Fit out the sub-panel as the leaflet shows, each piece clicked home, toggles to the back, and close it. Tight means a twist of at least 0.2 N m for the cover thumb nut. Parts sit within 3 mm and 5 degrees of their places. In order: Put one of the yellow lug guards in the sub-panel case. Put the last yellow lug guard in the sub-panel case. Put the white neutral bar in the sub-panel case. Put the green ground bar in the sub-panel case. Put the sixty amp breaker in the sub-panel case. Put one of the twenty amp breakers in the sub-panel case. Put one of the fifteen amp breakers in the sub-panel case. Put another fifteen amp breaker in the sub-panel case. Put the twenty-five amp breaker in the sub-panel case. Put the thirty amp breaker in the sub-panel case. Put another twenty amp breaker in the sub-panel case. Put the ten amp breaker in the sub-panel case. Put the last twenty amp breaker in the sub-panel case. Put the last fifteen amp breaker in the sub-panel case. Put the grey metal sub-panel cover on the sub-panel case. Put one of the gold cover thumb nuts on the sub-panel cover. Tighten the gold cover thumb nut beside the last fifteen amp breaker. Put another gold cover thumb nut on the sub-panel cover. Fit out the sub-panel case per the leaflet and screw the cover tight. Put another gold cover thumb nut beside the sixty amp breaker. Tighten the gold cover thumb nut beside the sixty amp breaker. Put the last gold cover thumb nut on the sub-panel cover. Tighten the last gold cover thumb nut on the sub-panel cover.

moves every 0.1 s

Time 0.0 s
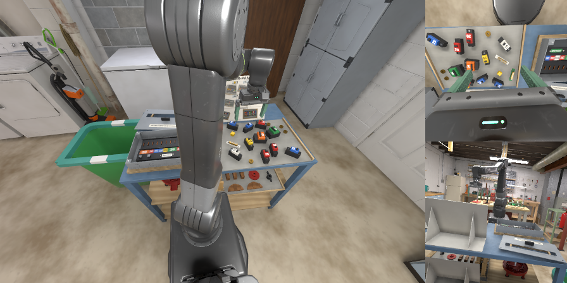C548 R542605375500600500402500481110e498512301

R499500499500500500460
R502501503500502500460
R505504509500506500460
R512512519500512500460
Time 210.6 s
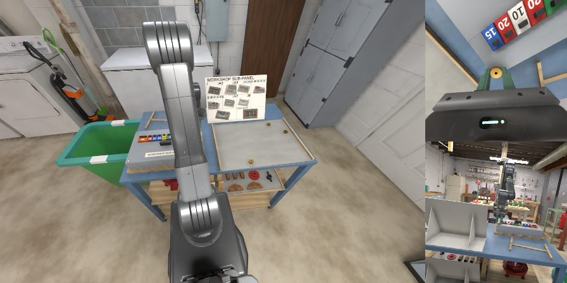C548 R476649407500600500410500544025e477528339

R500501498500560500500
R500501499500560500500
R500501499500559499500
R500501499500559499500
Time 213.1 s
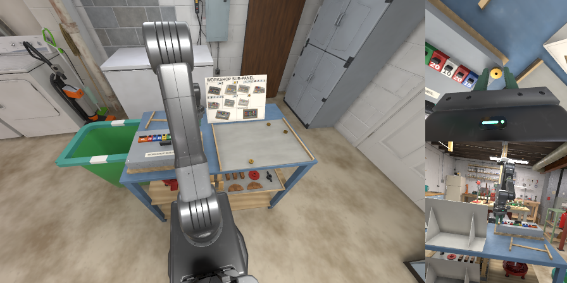C548 R476650407500600500553500585034e477528339

R501499499500445500500
R501499499500445500500
R500499499500445500500
R500499499500444500500
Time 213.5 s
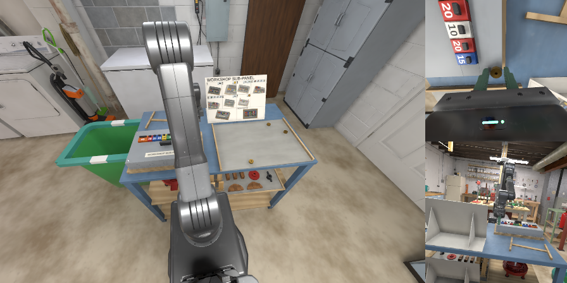C548 R476650407500600500472500596034e477528339

R500499499500444500500
R500499499500445500500
R500499499500445500500
R500499499500445500500
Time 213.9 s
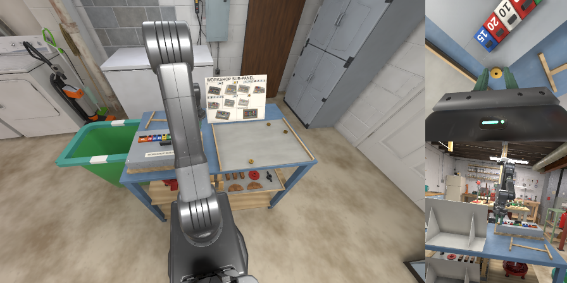C548 R476649407500600501409500543034e477528339

R500499499499445500500
R500499499499444500500
R501499500500444500500
R501499499500445500500
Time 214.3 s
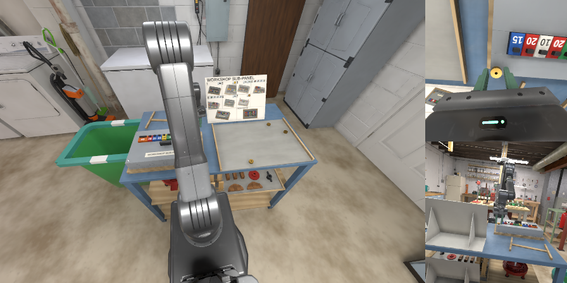C548 R477649407500600500408500460034e477528339

R500499499500445500500
R500499499500445500500
R500499499500445500500
R500499499500445500500
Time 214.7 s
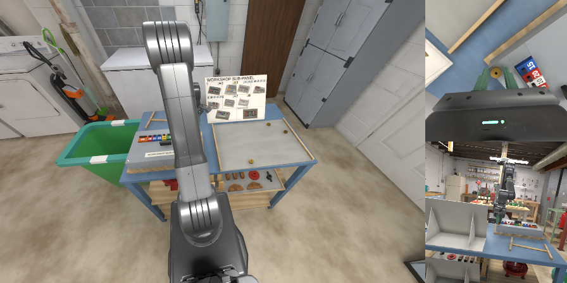C548 R476649407500600500468500405034e477528339

R500499499500444500500
R500499499500444500500
R500499499500445500500
R500499499500445501500
